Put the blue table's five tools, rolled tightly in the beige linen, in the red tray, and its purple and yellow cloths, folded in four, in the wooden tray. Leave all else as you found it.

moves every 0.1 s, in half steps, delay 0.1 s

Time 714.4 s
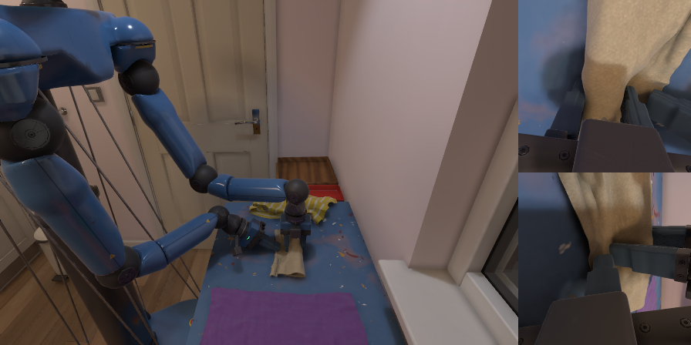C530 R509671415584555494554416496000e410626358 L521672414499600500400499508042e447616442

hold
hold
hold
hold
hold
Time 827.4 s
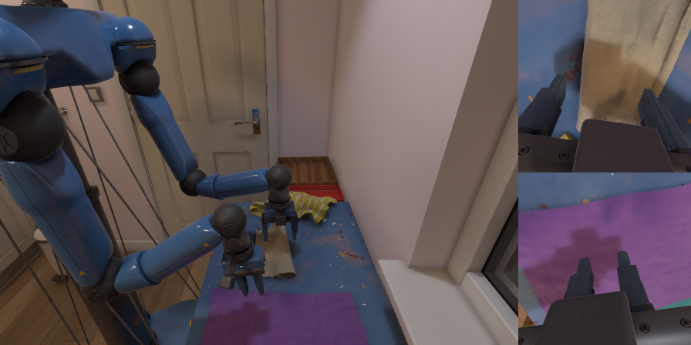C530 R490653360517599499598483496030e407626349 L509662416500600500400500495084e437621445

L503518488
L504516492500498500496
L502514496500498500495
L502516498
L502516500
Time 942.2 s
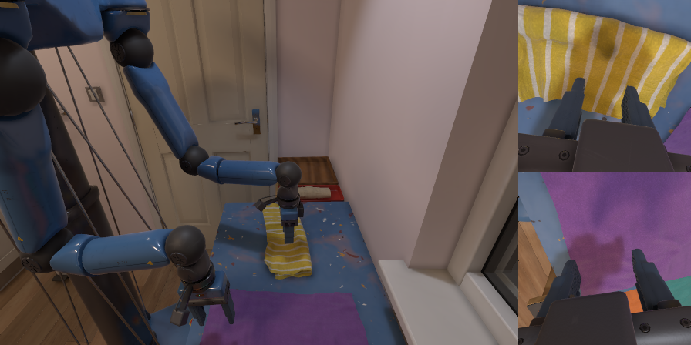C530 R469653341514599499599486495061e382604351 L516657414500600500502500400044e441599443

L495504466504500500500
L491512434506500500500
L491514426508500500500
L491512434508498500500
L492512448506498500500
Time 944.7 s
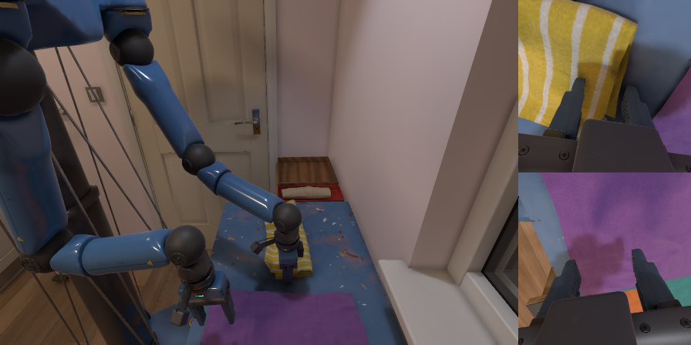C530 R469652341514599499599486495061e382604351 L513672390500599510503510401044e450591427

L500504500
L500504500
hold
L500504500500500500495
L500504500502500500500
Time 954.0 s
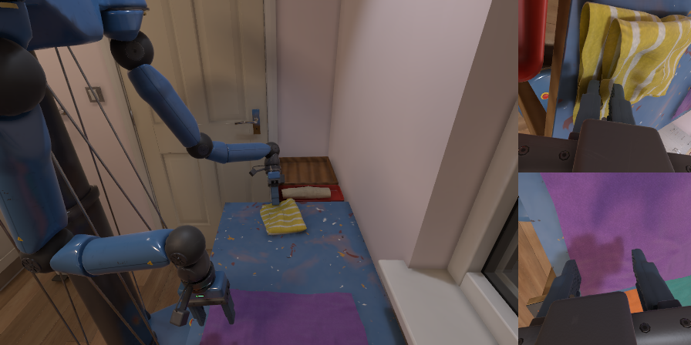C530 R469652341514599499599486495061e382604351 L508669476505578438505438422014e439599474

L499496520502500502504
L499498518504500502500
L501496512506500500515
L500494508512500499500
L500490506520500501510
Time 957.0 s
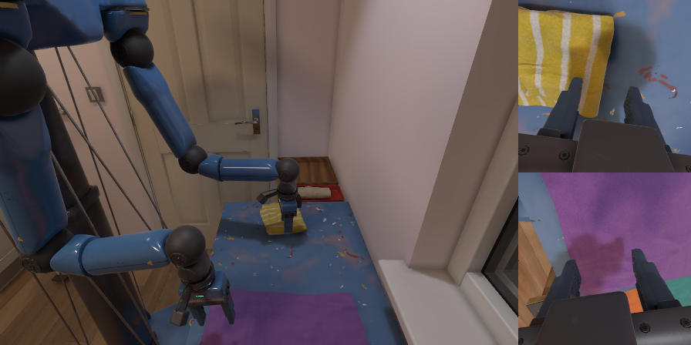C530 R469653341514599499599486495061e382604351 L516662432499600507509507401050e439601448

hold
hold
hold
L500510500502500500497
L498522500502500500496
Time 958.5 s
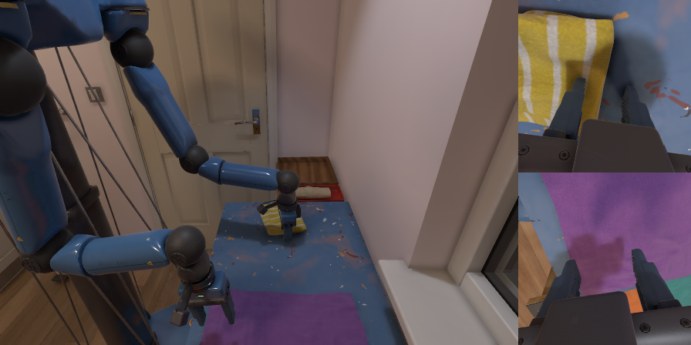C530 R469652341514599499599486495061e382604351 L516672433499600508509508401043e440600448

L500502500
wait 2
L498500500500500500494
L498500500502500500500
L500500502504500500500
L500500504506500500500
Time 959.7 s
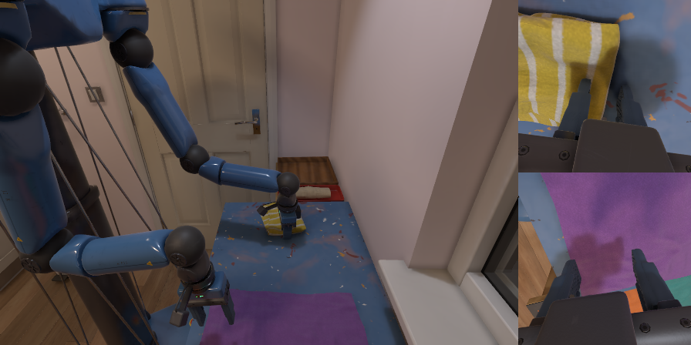C530 R469652341514599499599486495061e382604351 L516673434499599514509514401026e440600447

L498502508504500500494
L498502508504500500500
L500502508504500500494
L500502508504500502500
L498502508504500500495
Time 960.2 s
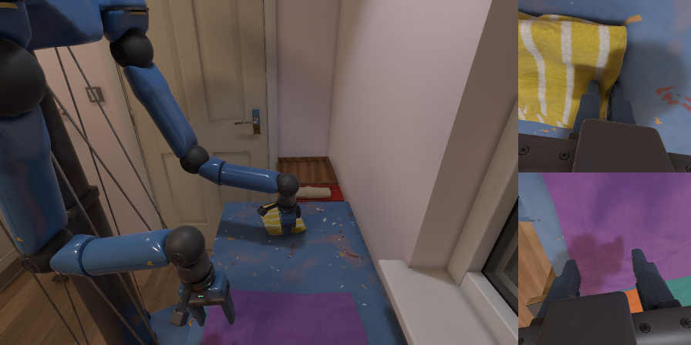C530 R469652341514599499599486495061e382604351 L516673436498598517508518402014e441600447

L498502508504500500500
L500500506504500500497
L500502504504500500500
L500500502502500500497
L500500502
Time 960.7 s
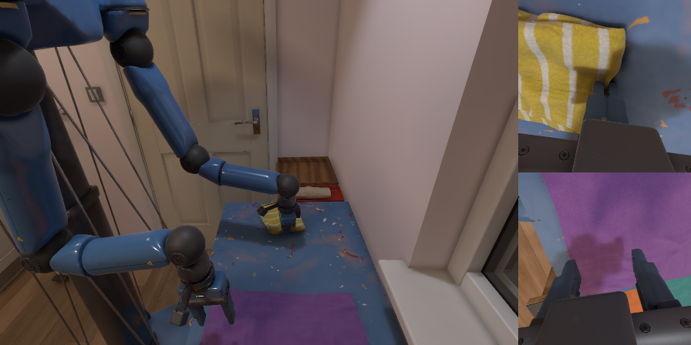C530 R469652341514599499599486495061e382604351 L515673437499598521508521402002e441600447

L500500502
hold
hold
L500486508500500500504
L499474514
L497470518
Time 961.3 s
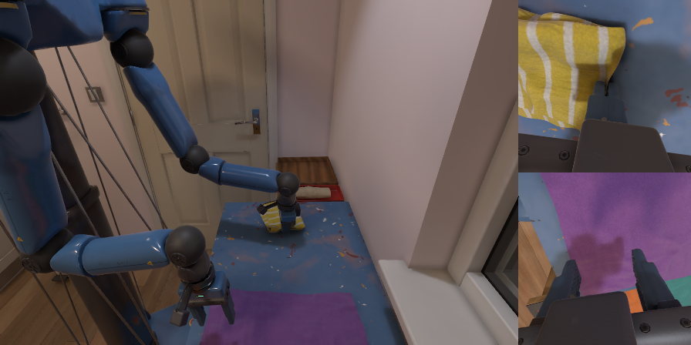C530 R469652341514599499599486495061e382604351 L515670439499598520508520402002e440600448

L497470520
L499468522
L499466524
L499466526
L499466528
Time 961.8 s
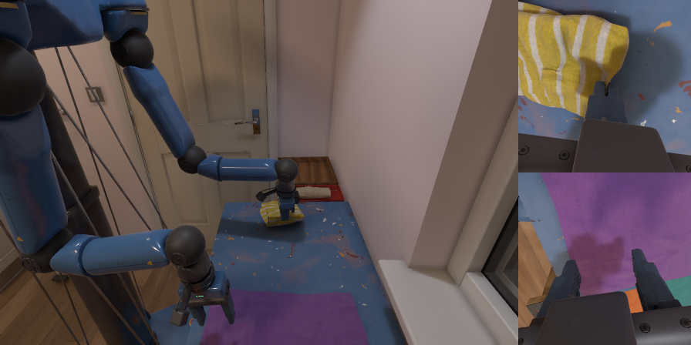C530 R469652341514599499599486495061e382604351 L515661446499598520508520402002e437601450

L497464532
L497462534
L500462536
L499464534
L499478520
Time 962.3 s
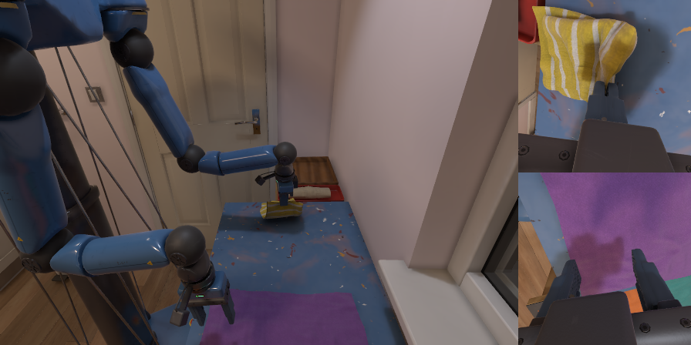C530 R469652341514599499599486495061e382604351 L515650455499598520508520402002e436602453

hold
L500500500
hold
L500496504
L503478524500502500500
L508460544498504500500
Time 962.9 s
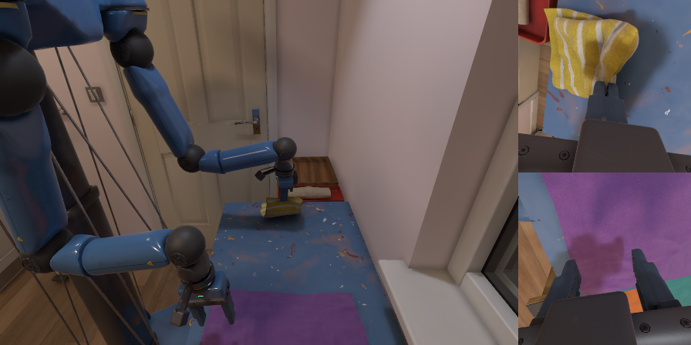C530 R469652341514599499599486495061e382604351 L515646459499598520507520402002e437602454

L510454548498504500500
L512454546500504500500
L512456544500504500500
L514460539498506500500
L518460535496518496500
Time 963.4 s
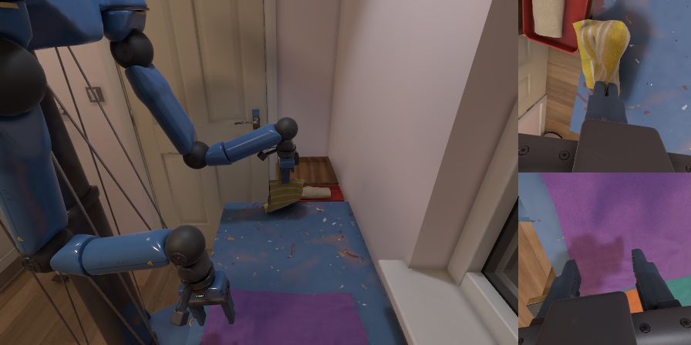C530 R469652341514599499599486495061e382604351 L518635470500598519503519402002e441600457

L519460533496528494500
L521466529494532492500
L521472523494532492500
L521478515498534494500
L519486511500536496500
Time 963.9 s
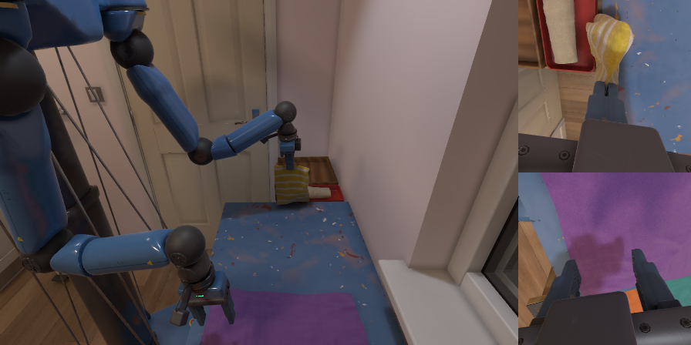C530 R469652341514599499599486495061e382604351 L524627478511599512474515404002e444599461

L516490509502536498500
L516490509504534498500
L516490507504536498500
L514492505502536496500
L514494505502536496500
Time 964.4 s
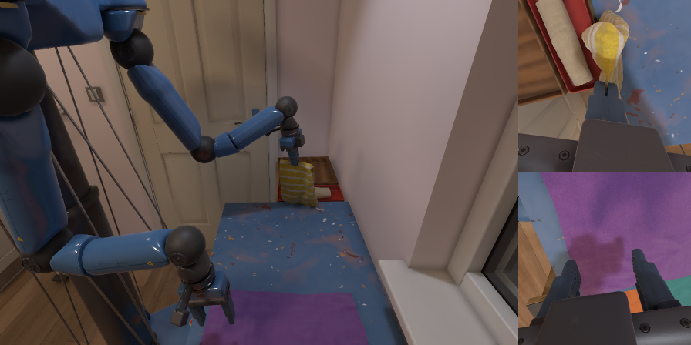C530 R469652341514599499599486495061e382604351 L529624480517598509444518419002e446598463

L514496503504536498500
L514496501504534498500
L514498501502534498500
L514498501502536498500
L514498501504536498500
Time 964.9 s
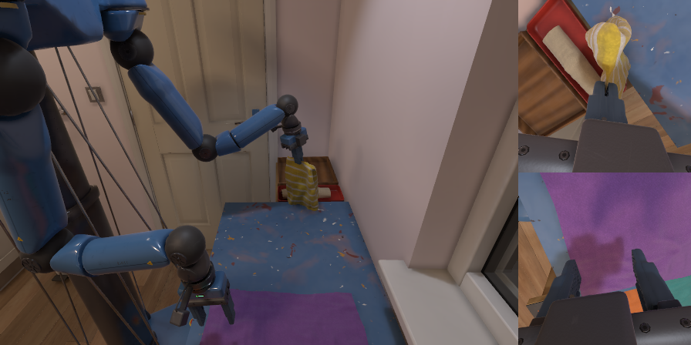C530 R469652341514599499599486495061e382604351 L533624481522597505420521444002e447597464

L514498501506534498500
L514498499506534498500
L514500497506534498500
L512500499504534498500
L512500499504534500500
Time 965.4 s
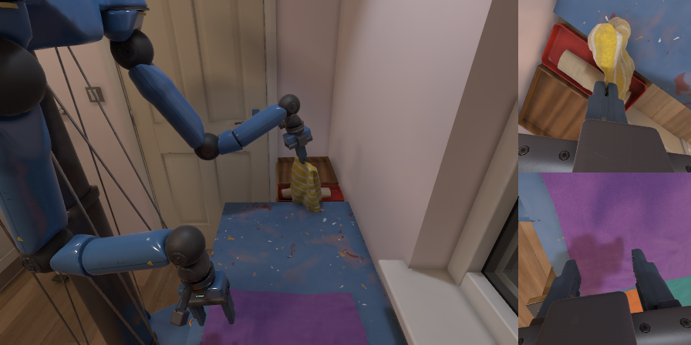C530 R469652341514599499599486495061e382604351 L537624481525597502407525474002e449596465

L512498499506536500500
L512498499506536498500
L512500499504532498500
L506500500502518498500
hold
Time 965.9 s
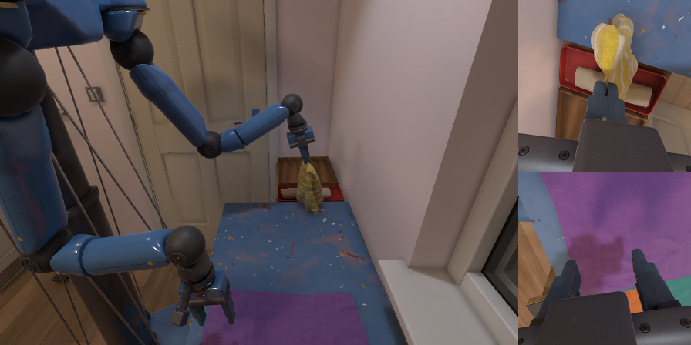C530 R469652341514599499599486495061e382604351 L540624480526596499404526503002e451595466

hold
L500498498500500500500
hold
L500500500
hold
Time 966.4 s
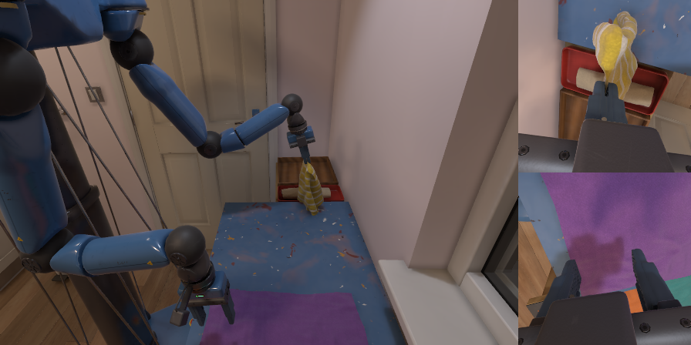C530 R469652341514599499599486495061e382604351 L540623480526596499404527503002e451595466

hold
hold
hold
hold
hold
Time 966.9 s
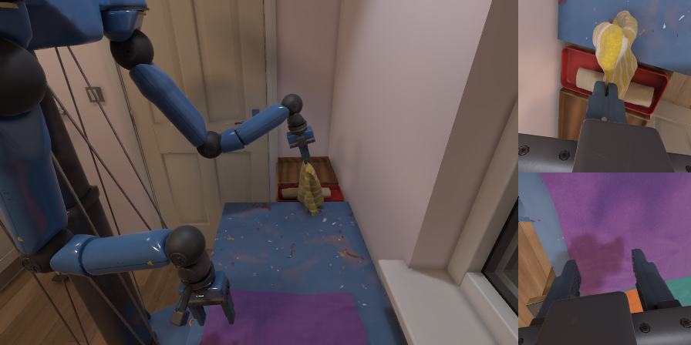C530 R469652341514599499599486495061e382604351 L540624480526596499404526503002e451595466

hold
B500502500
B500512500
B500525500
B500533499
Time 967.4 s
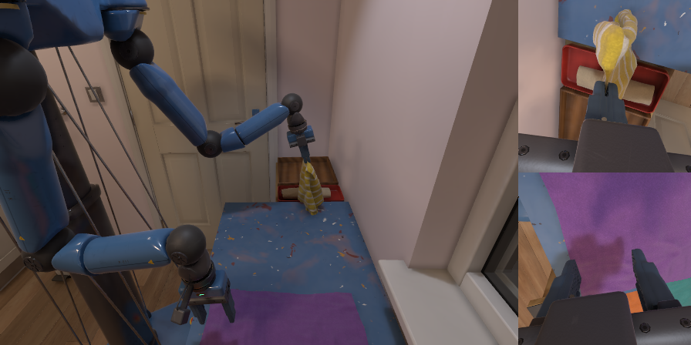C530 R469653344514599500599486495061e382604357 L540623484527596500404526504002e451595471

B499533500
B499525500
hold
B500500500
B500498500
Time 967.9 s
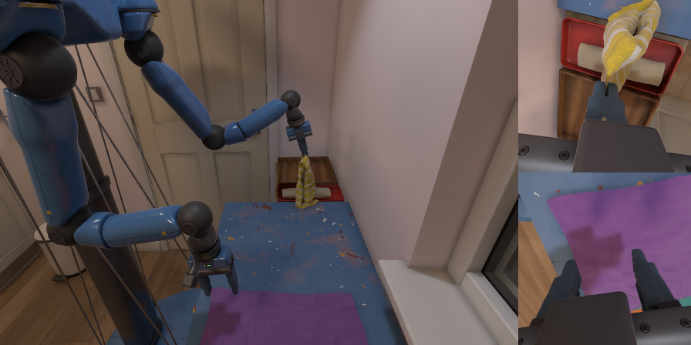C530 R469652358514599498599486495061e382604367 L540624498526596498404527503002e451595482

B500500499
B500502500
B500505501
B500507501
B500508500
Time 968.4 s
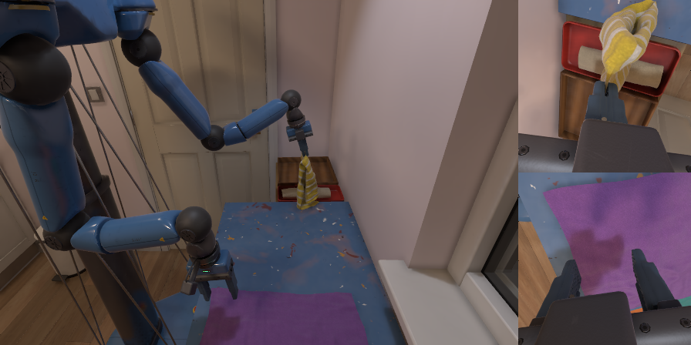C530 R470652359514599499599486495061e383604369 L540624499526596499404526503002e451595483

B500507499
B500506499
B500507500
B500508500
B500509500
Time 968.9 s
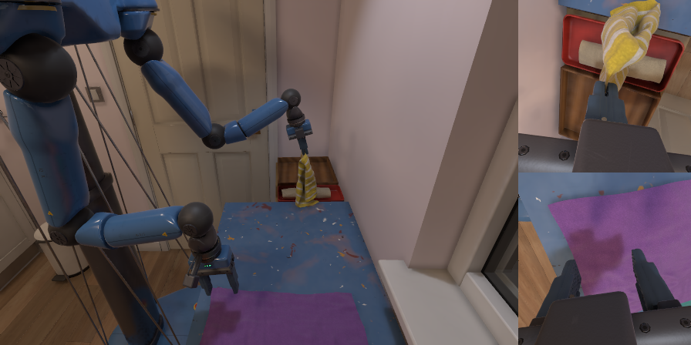C530 R470653361514599500599486495061e383604373 L540623501526596499404526504002e452595487

B500510500
B500510500
B500510500
B500510500
B500510500
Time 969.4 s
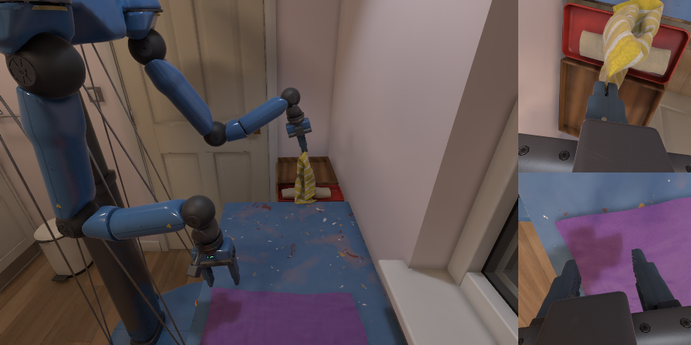C530 R470653368514599499599486495061e383604378 L541623508526596499404526503002e452595493

B500510500
B500510500
B500511500
B500511500
B499510500
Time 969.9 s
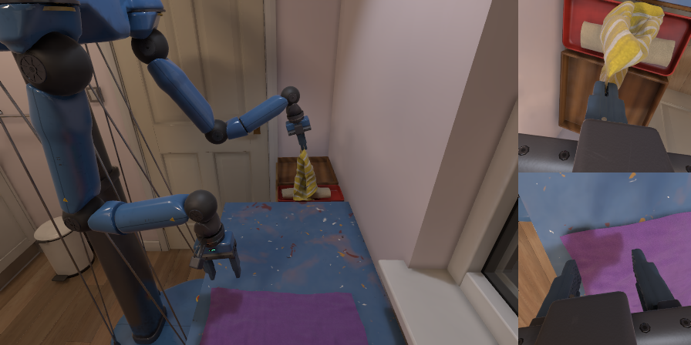C530 R470652374514599499599486495061e383604384 L541624513526596499404526503002e452595498

B499509500
B500509500
B500509499
B500508499
B500507500
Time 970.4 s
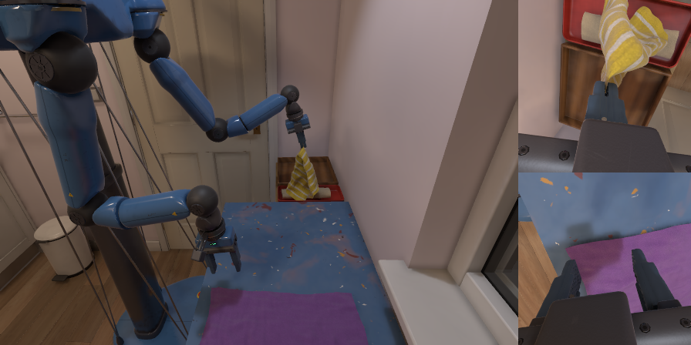C530 R470652378514599499599486495061e383604389 L541624518526596499404527504002e452595503

B500507501
B500506500
B500505500
B500505500
B500504500
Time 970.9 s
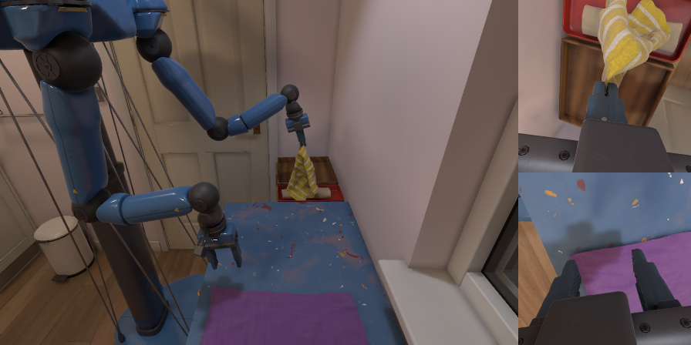C530 R470652382514599499599486495061e383604393 L541624521526596499404526503002e452595507

B500503500
hold
hold
hold
hold
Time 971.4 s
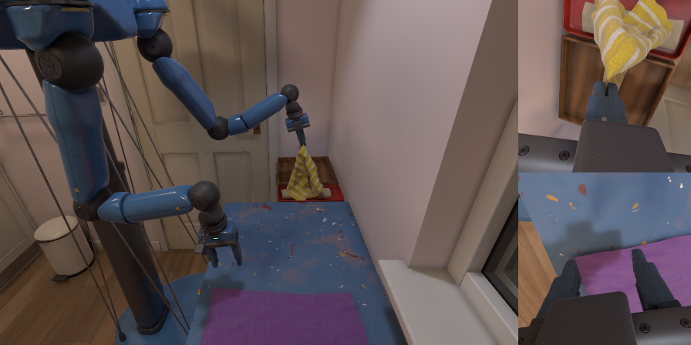C530 R470652383514599499599486495061e383604393 L541624522526596499404526503002e452595507

hold
hold
hold
hold
hold
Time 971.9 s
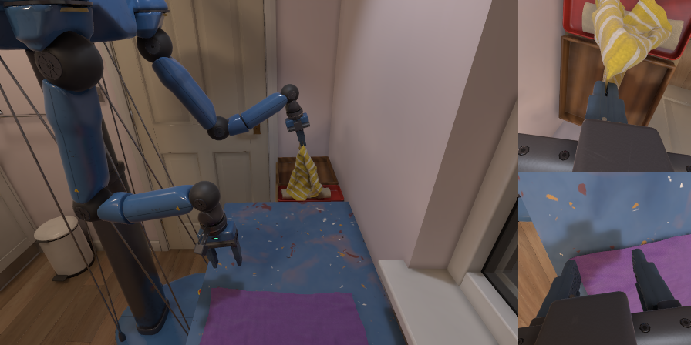C530 R470652383514599499599486495061e383604393 L541624522526596499404526503002e452595507

hold
hold
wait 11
L502482498500500494500
L504464498499500488500
L502458496499500488500
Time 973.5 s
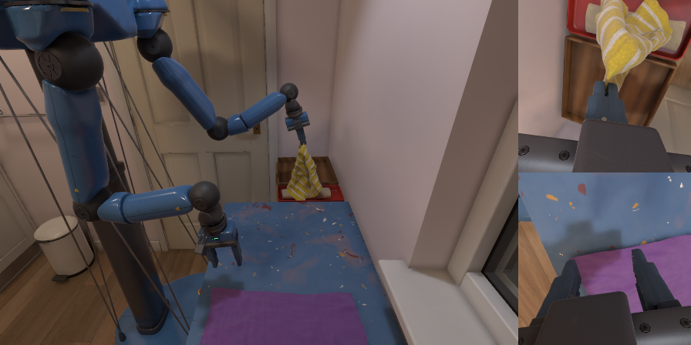C530 R470652383514599499599486495061e383604393 L542620522531595499405531503002e452595507

L502458494499502488500
L504458492499502488500
L504458492499500486500
L504454492499500484500
L502450490499500484500
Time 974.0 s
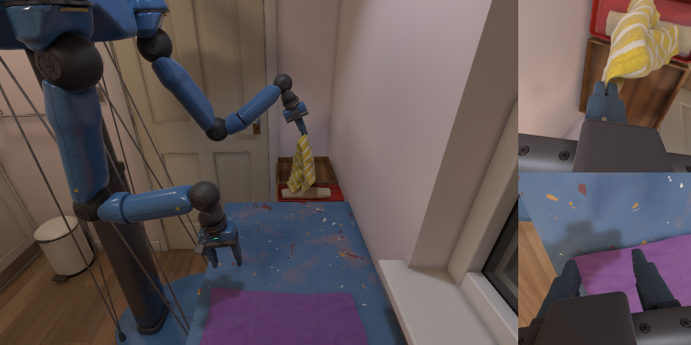C530 R470652383514599499599486495061e383604393 L543608520543590498410543504002e450596507

L501448488499500484500
L499450486499500484500
L499458484499500484500
L499468480499500486500
L499478470500500490500
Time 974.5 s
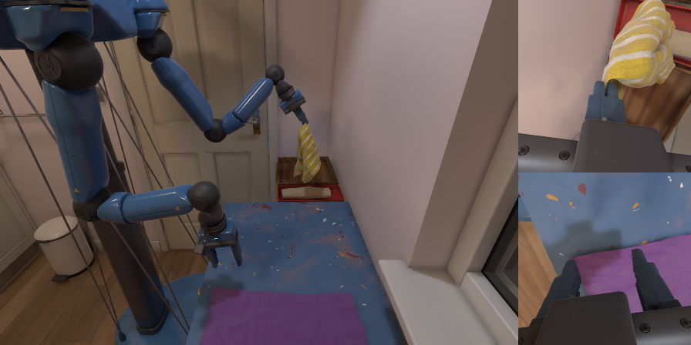C530 R470652383514599499599486495061e383604393 L542595515556583498417556503002e449597506

L498486460
L496490450500500498500
L493494438
L493494430
L493494428500502498500
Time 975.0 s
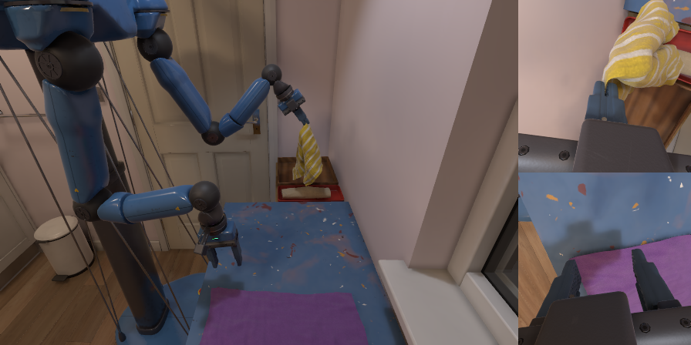C530 R470652382514599499599486495061e383604393 L541593498558581498419558503002e447598500

L493496432
L495498434
L495498438
L493500442
L493502444
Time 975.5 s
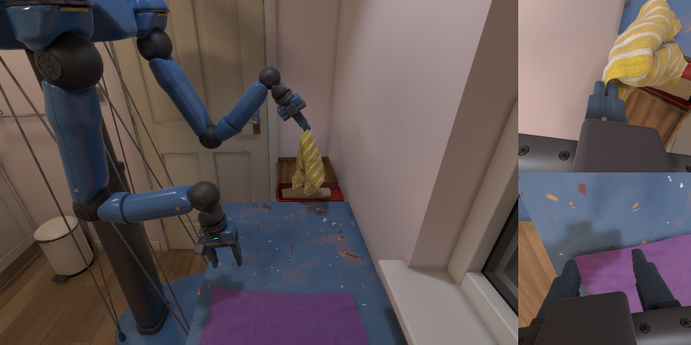C530 R470652383514599499599486495061e383604393 L539592482558581498419559504002e446598493

L493502444
L494502446
L492502448500500502500
L492504448
L494506448
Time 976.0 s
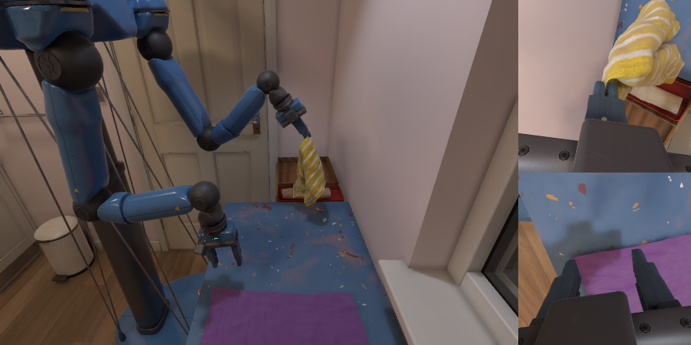C530 R470652382514599499599486495061e383604393 L537593467558582498418558504002e446598487

L494508448
L494506454
L495504472
hold
hold
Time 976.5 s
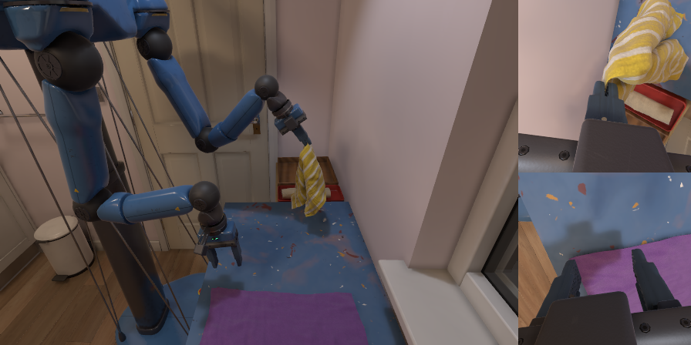C530 R470652382514599499599486495061e383604393 L536595458558582498418558504002e445598483

hold
hold
hold
hold
hold
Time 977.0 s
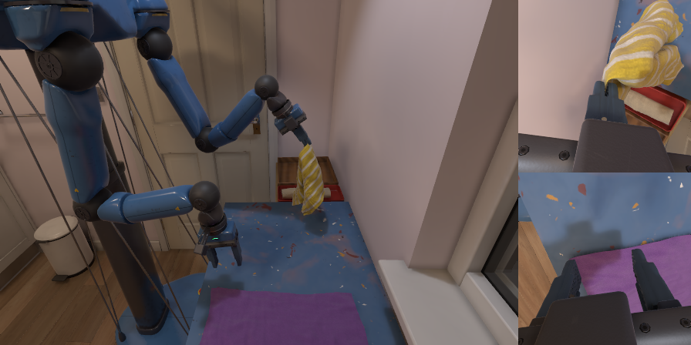C530 R470652382514599499599486495061e383604393 L536595458558582498418558504002e445598483

hold
hold
hold
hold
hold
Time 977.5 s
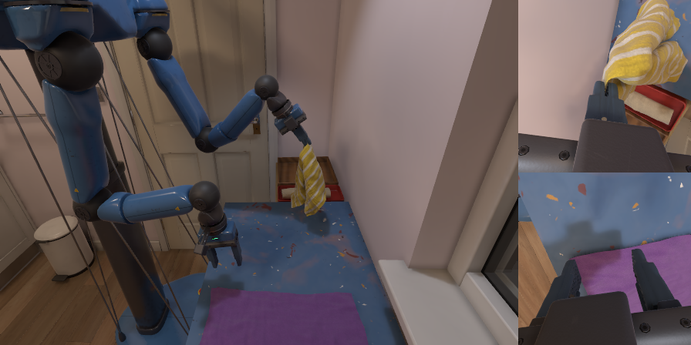C530 R470652383514599499599486495061e383604393 L536595458558582498418558504002e445598483

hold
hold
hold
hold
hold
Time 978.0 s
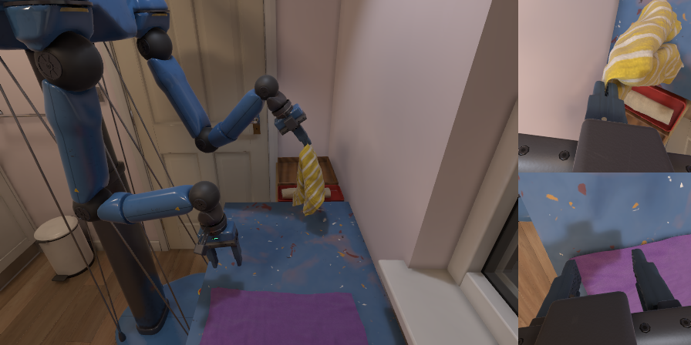C530 R470652382514599499599486495061e383604393 L536595458558582498418558504002e445598483

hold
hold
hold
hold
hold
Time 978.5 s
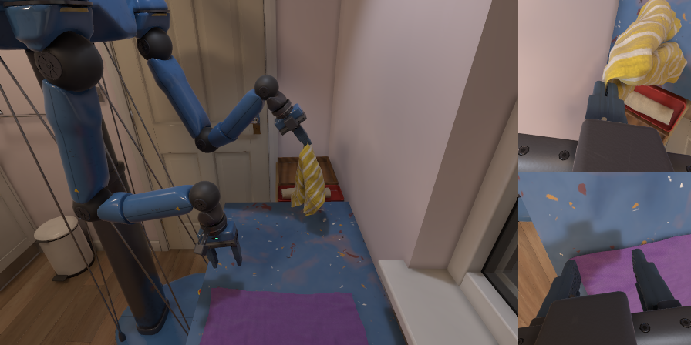C530 R470652382514599499599486495061e383604393 L536595458558582498418558504002e445598483

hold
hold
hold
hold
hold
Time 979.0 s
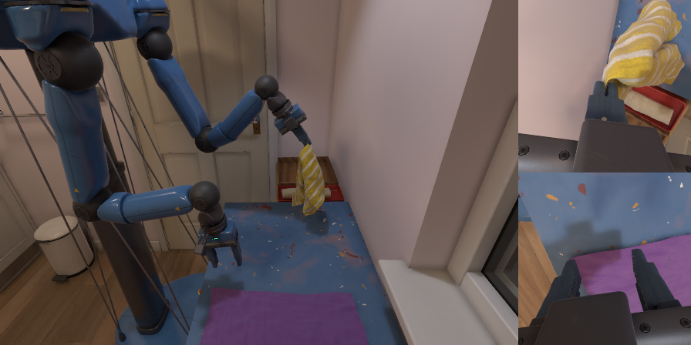C530 R470652382514599499599486495061e383604393 L536595458558582498418558504002e445598483

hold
L479500487500510500500
L459500474500522498500
L451500472498528496500
L451500472498528496500
L453502474500528496500
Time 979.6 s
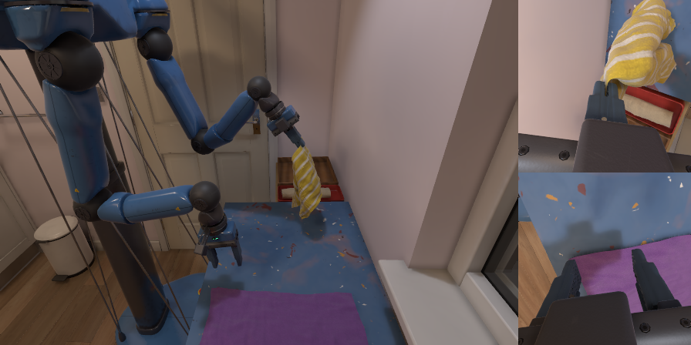C530 R470652382514599499599486495061e383604393 L528595453558581488421559517002e438601485

L457504474500528498500
L459506476498526498500
L457508478498526498500
L453514478500526498500
L453518478500526498500
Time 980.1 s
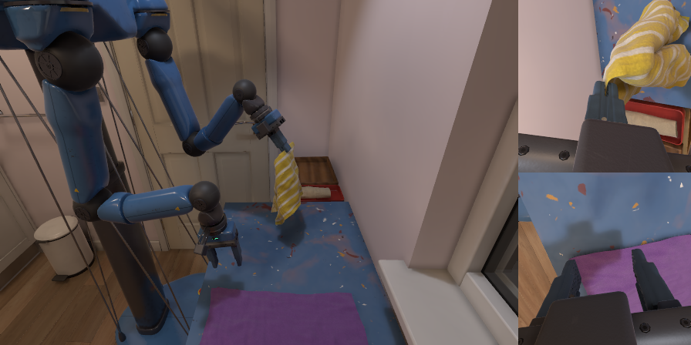C530 R470652382514599499599486495061e383604393 L515597446555579472430561536002e428604489

L459524482500526500500
L469528485500522502500
L488528491500514502500
L506528496
L518528497502500502500
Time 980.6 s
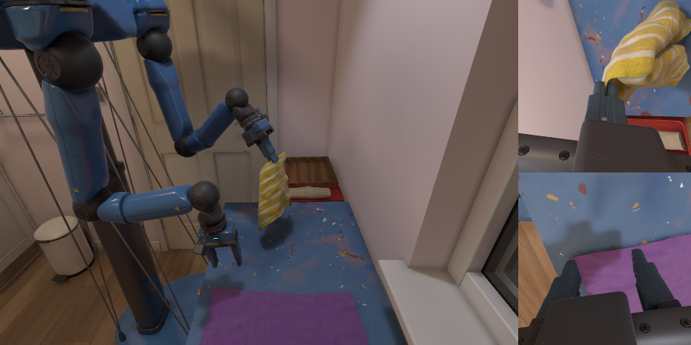C530 R470652383514599499599486495061e383604393 L508605442548579463437561548002e422606492

L524528497
L528526499502500502500
L528526499502500504500
L528526499502500504500
L528526499504500504500
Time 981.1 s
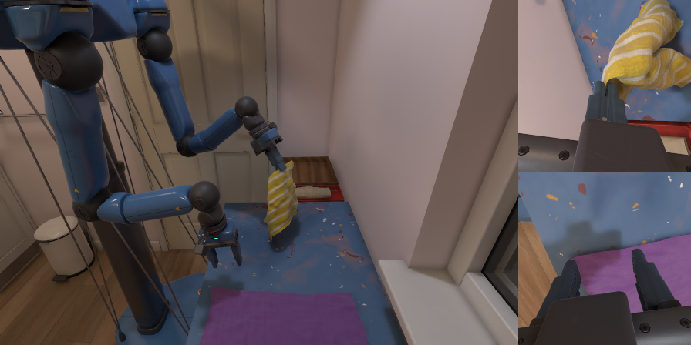C530 R470652382514599499599486495061e383604393 L515612441546581464435558549002e425605491

L530526499504500506500
L532524499504500506500
L534526498504500506500
L534526498504500506500
L534526500504500504500
